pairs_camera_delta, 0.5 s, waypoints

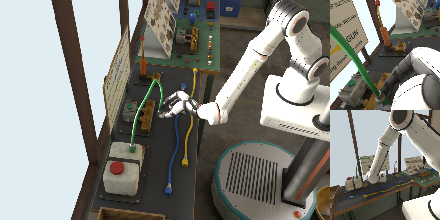R -15 10 1393, -79 41 45, 2 -71 70, 5, tips 19 49 176, 23 87 178, 9 64 89, -15 61 79, -31 59 72. Camera 1115, 4 -69 -72

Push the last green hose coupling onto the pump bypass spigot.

position x=-49 y=+7 z=-1 rotation rx=-2.0 ry=+0.7 rz=+1.2 grip=-5 thumb thumb_x=+5 thumb_y=+26 thumb_z=-9 index index_x=+4 index_y=-26 index_z=-10 middle middle_x=+0 middle_y=+0 middle_z=+0 ring ring_x=+0 ring_y=+0 ring_z=+0 little little_x=+1 little_y=+0 little_z=+0
